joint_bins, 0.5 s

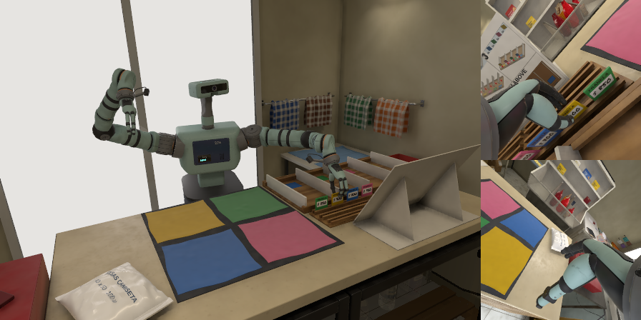R joints 107 85 -43 92 -138 135 164, 441 -332 348, 0 0 -100, 100 0 0, 81, tips 13 -10 103, 18 89 104, 3 90 105. L joints 71 70 -48 75 90 -82 57, 632 406 59, 1 0 -100, -98 -21 -1, 23, tips 13 -21 104, 17 -57 105, 4 -57 105. Torso joints 265. Base. Camera 1677 -218 589, -93 21 -31, 24 97 -5

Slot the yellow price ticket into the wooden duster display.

128 128 128 128 128 128 128 255 128 128 128 128 128 128 128 128 128 126 127 128 128 126 131 128 53 129 124 128 128 131 128 128 132 128 128 128 128 128
